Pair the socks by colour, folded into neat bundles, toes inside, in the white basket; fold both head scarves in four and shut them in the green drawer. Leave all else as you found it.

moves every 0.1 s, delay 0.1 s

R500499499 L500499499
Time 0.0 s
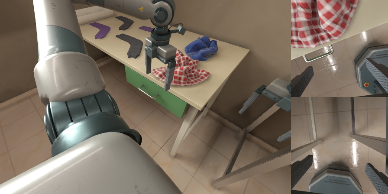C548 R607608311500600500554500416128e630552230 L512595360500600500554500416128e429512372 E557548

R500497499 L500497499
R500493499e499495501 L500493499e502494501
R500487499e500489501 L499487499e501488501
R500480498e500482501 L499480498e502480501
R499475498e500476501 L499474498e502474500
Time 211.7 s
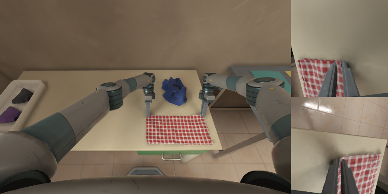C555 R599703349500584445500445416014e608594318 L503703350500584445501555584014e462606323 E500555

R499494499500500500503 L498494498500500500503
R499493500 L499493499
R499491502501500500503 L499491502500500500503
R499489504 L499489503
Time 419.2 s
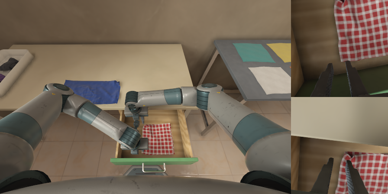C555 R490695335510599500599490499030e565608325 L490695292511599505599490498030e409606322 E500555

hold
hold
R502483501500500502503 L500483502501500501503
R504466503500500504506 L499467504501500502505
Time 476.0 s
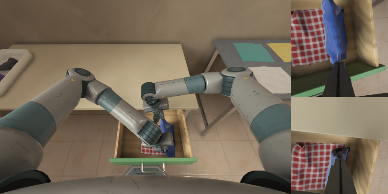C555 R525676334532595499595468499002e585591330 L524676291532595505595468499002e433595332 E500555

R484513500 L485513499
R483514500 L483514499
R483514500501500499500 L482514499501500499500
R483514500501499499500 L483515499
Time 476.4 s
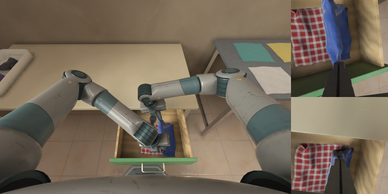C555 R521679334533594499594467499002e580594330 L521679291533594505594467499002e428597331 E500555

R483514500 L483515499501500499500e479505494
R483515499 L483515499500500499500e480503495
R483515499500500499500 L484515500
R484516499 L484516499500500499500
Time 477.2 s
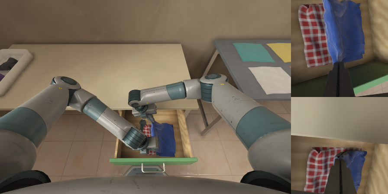C555 R510690334535594499594465499002e567600329 L510690292535594505594465499002e416602326 E500555

R486517500 L485516500500500499500e474515482
R485517499 L485517499e474515482
R485518499500500500500 L485518500
R484518499 L484519499e478513483
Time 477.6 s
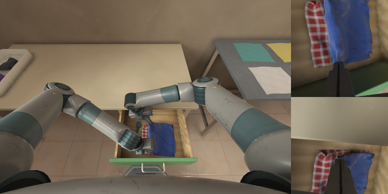C555 R506695335536593500593464499002e561603328 L506695292536593505593464499002e409606321 E500555

R485518500 L484519500e476514480
R485518500 L485518499e478513481
R489513499 L489513500
R494507499
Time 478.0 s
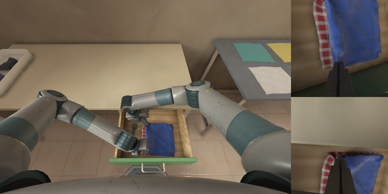C555 R500702335536593499593464499002e554607326 L500702292536593505593464499002e402610315 E500555

hold
hold
hold
hold
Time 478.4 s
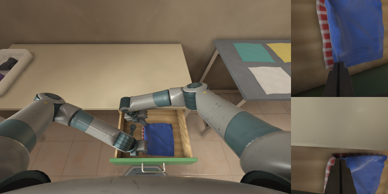C555 R499704335536593500593464499002e552608325 L499704292536593505593464499002e400611314 E500555

hold
hold
R502499500 L502500499
hold
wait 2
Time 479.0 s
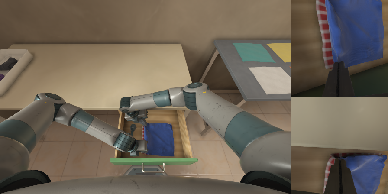C555 R499704335536593500593464499002e552608325 L499704292536593505593464499002e400611314 E500555

hold
R500500499 L500500500
R498502499 L498502500
R497503499 L497503500
R496504499 L496504499
R496504499 L496505499
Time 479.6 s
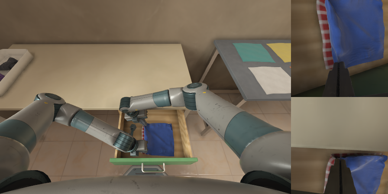C555 R499704335536593500593464499002e552608325 L499704292536593505593464499002e400611314 E500555

R496504499 L496505499
R496504499 L496505499
R496505499 L496504500e493503494
R497504499 L497503500e493504493
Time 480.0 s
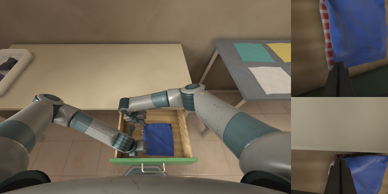C555 R497706335536593500593464499002e550609324 L497706292536593505593464499002e399612313 E500555

L498502500e495503495
hold
hold
hold
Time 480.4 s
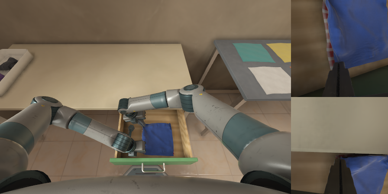C555 R496707335536593500593464499002e549609324 L496707292536593505593464499002e397613311 E500555

R500499499500501500510 L500499499500500500510
R500498499500501501511 L500498499500500501511
hold
R500497500500500502503 L500498499500500502500
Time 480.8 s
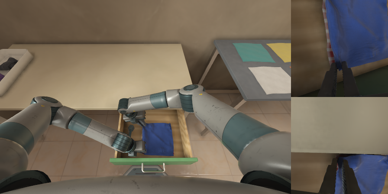C555 R496707335536593499593464498013e549609323 L496707292536593505593464499013e397613311 E500555

R499497500500500503500 L498498499500500503500
R497497500500500504500 L497498499500500504505
R495498499500500504500 L495497499500500504500
R494498499500500505505 L495497499500500505503
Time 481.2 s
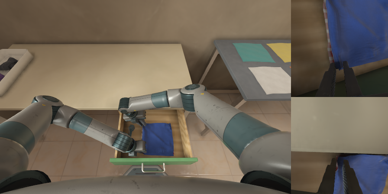C555 R496706335533594499594467498016e550609324 L496707292533594505594467499018e398613312 E500555

R493495499500500506500 L493495500500500506500
R492491499500500507503 L492492500500500507503
R491489500500500507500 L491490500501500508500
R491487500500500508503 L491487499501500508503
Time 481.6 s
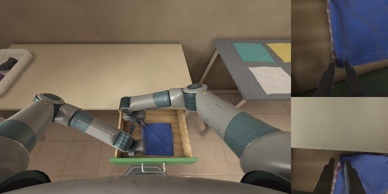C555 R493705335527596499596473498024e553609324 L493705292528596505596472499024e400611314 E500555

R492480499500500508500 L492479499500500508500
R494470499501500509503 L493470500500500509503
R495463500501500509500 L495464500500500509500
R497462500500500509500 L496463499500500509500
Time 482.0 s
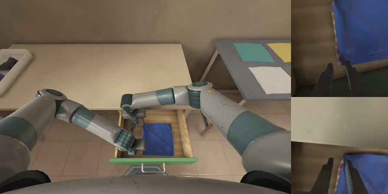C555 R490700335519598500598481498030e558606326 L491700292519598505598481499030e403608317 E500555

R498472499 L498472499500500507500
hold
hold
hold
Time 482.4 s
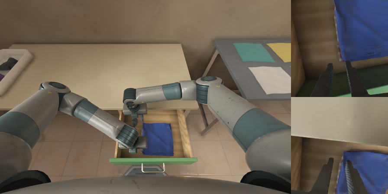C555 R489690335511599500599489498030e563602328 L489690292511599505599489499030e407604322 E500555

hold
hold
R505485500500500502500 L495487500500500501503e498488506
R509472502500500505500 L490475501500501502504
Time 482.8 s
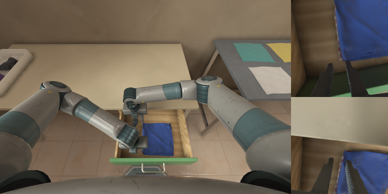C555 R489690335511599500599489498030e564602329 L489690292511599505599489499030e408603323 E500555

R513460503501501506500 L485465502500501503500
R514457503500501507500 L485462502500501503500
R514455503500500506500 L484461502500500504500
R516457503500501506500e533482503 L482462503500500504504
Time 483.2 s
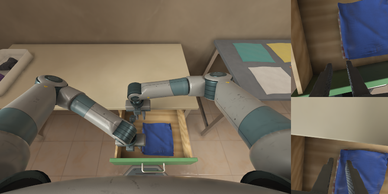C555 R492681336506600500600494498030e572597330 L486682293509599505600491498034e406597326 E500555

R523466498500505504500 L472469511499498503500
R533477494500511501500 L462476520497497503500
R539485490499515499500 L454482528496495503500
R541489488499516499500 L450485531496494502504
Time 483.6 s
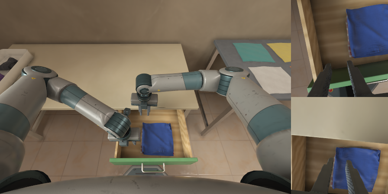C555 R499668336500600500600500493030e583592330 L477670296505600504600495500038e398587327 E500555

R542490488499517498500 L449486532496494502500e443458480
R543490488500517498500 L449486532496494502500e447459477
R543490488500517498500 L449485532496494503500e452461476
R541490488500516498500 L452486530497494502500e458466475
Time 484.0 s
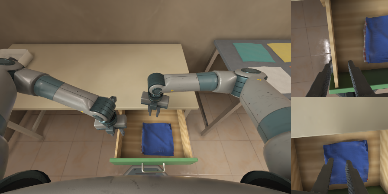C555 R511665333501600499597499477030e596590327 L463666305503600500600497505042e380574321 E500555

R530493491499512499500 L465490521498496502500e471477482
L481494511499498501503
hold
hold
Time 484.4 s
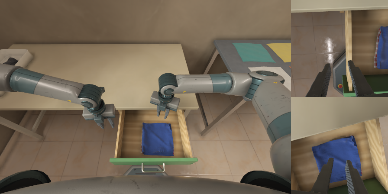C555 R523662330502600499592497461030e606589323 L448662315501600497599500511045e369565315 E500555

hold
hold
hold
hold
R498500487499507499500 L494497503500499500500
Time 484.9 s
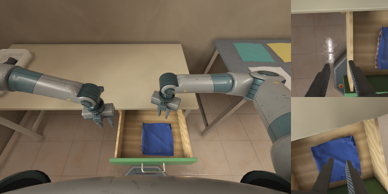C555 R523662330503600498592497460030e606589323 L448662315500600497599500511045e368565315 E500555

R496501475499514498500 L487494508500498500500
R493502464498520498500 L481491512501497500500
R493503461497522498500 L478490513
R492503460497522498500 L478490513501497500500
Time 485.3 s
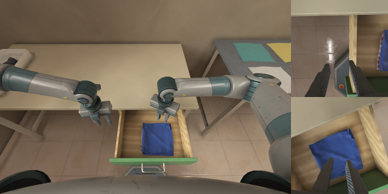C555 R522663322504600496585495447030e604592322 L444660318501600497599500513045e366563312 E500555

R493503461497522498500 L478491513
R493503461497522498500 L479491514501497501500
R494503461497523498500 L479491513501498501503
R493503460497523498500 L478490513501497501500
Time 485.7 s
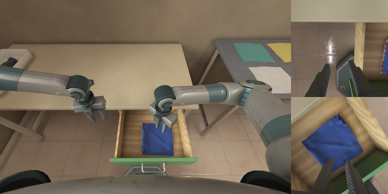C555 R520664312505600493571492430030e601599320 L438658322501600497599500516045e360559307 E500555

R493503460497523498500 L478490513
R493503460497523498500e490516493 L478490513501497500500
R493503461497523498500e491510497 L479491513
R493503461497523498500e490511496 L479491514501497500500
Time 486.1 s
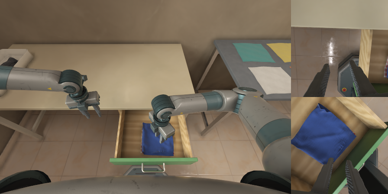C555 R517665297504599488548487413030e598606318 L429655327500600498598500519048e355557302 E500555

R493503461496522498500e490515493 L479491513
R493503461496522498500e491514494 L479490514501497501500
R493503460496523498500e491511496 L479490513501497501503
R493503460497523498500e490513494 L479490513
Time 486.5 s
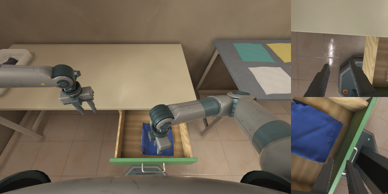C555 R514667285503598483524483404030e595611316 L423652332500600499598500522048e352554297 E500555

R493505461498522498497e491519489 L480491512501498501500
R494516464501515499500e490526482 L486493509
R493529468505509500500
R493539470507503500500
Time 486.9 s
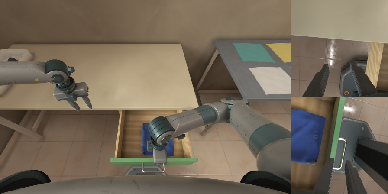C555 R512670273501598481502481402027e591616313 L417650336500600500597500524051e349552294 E500555

R493541473508501500500 L500498500
R495530481506500500500
R498516489504500501500
hold
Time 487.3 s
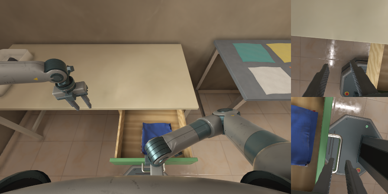C555 R510682266501599489501489401027e587626305 L416650336500600500597500524051e349552294 E500555

hold
hold
hold
R501510499502500500500
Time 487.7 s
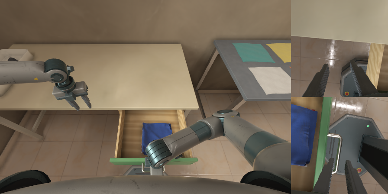C555 R510682265500599490501490401027e587627304 L416650336499600500597501524051e349552294 E500555

R501521499504500500500
R501530498505500500500
R501532498505500500500
R501529498505500500500
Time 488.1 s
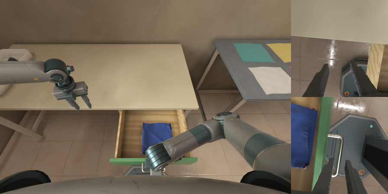C555 R510689265500600494501494400027e587629302 L416650336499600500597501524051e349552294 E500555

R501525499
R500522498503500501500
R501520499
R501520499502500501500
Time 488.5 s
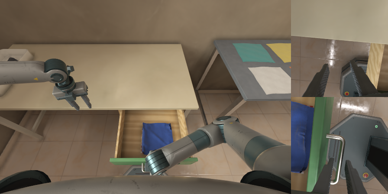C555 R510697265501600498501498400027e588632298 L416650336500600500597500524051e349552294 E500555

R501519499503500500500
R501513499502500500500
R500507499
hold
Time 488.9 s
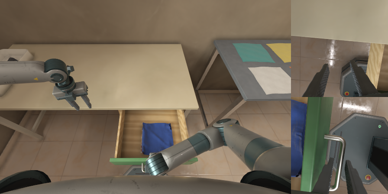C555 R510703265500600500501500400027e588633296 L416650336499600500597501524051e349552294 E500555

hold
hold
R501499499500500500473
hold
hold
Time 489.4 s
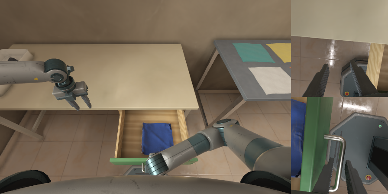C555 R510703265500600500501500400025e588633296 L416650336499600500597501524051e349552294 E500555

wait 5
R500499502501501501500
R500499505501502501500
R500499511502502501500
R500499517
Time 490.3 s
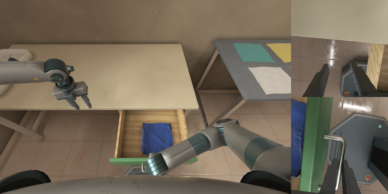C555 R510703265500600500501500400012e588633296 L416650336499600500597500524051e349552294 E500555

R500499525503502501500
R500499530504502501500
R501499531505502501500e503489513 L501500500
R501499532e503489513
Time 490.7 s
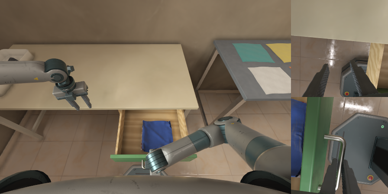C555 R510704269500600500501500400012e589632298 L416650337499600500597500524051e349552295 E500555

R501499531505502500500
R501499531505502500500
R501499532505502500500
R501499532505502500500
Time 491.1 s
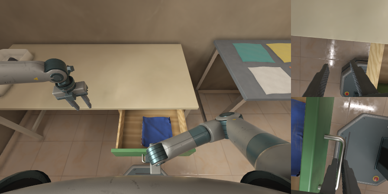C555 R510703278499600503501503400012e590628302 L416650336499600500597500524051e349552294 E500555

R501499532505502500500
R501499532505502500500
R501499532505502500500
R501499532505502500500
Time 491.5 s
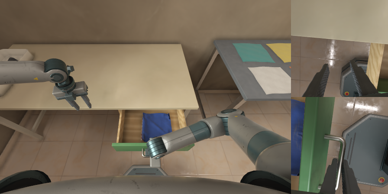C555 R510703285499600505501505400012e591626304 L416650336499600500597500524051e349552294 E500555

R501499532506502499500
R501499532
R501499531505502499500
R502499531505502500500
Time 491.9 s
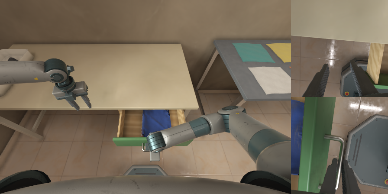C555 R510703293499600508501508400012e592623307 L416650336499600500597501524051e349552294 E500555

R502499532505502500500
R502499532505502500500
R502499532505502500500
R502499532505502500500
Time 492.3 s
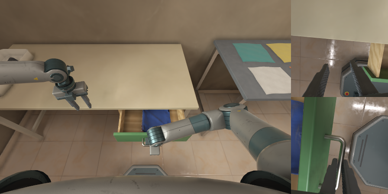C555 R510703301499599511501511401012e592621309 L416650336499600500597500524051e349552294 E500555

R502499532506502499500e499491509
R502499532
R502499532505502499500
R502499532505502499500
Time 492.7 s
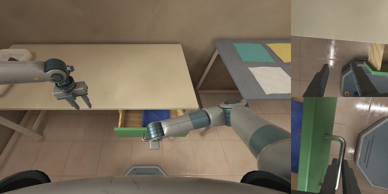C555 R510703309499599514501514401012e592618311 L416650336499600500597500524051e349552294 E500555

R502499532505502500500
R502499533505502500500
R502499532505502500500
R502499532505502500500
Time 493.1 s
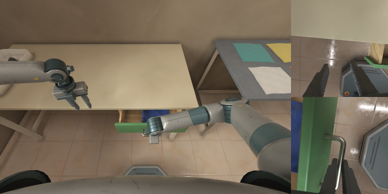C555 R510703315499599516501516401012e592616313 L416650336499600500597500524051e349552294 E500555

R502499531505502500500
R503499532505502499500
R503499532506502499500
R503499532
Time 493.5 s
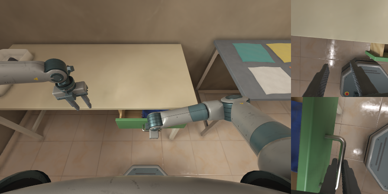C555 R510703324499598518501518402012e592614315 L416650336499600500597500524051e349552294 E500555

R503499529505502500500
R503499526505502500500
R503499523
R503499521
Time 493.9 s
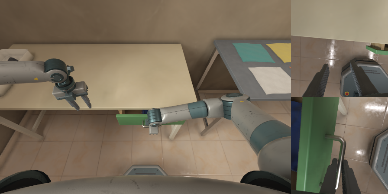C555 R510703330499598521501521402012e592613316 L416650336500600500597500524051e349552294 E500555

R503499518
R503499513503502499500
hold
hold
